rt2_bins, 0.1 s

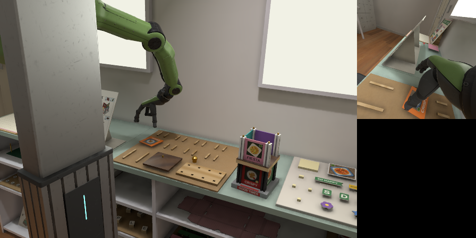R 56 -555 128, 2 29 -96, 100 1 3, 95, tips 15 -8 124, 24 102 125, 6 102 125, -10 40 66. Base. Camera -885 533 685, 53 -77 -35, -82 -57 1

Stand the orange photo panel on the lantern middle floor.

0 128 128 126 128 128 128 3 128 128 128 128 128 128 128 128 128 128 128 128 128 128 128
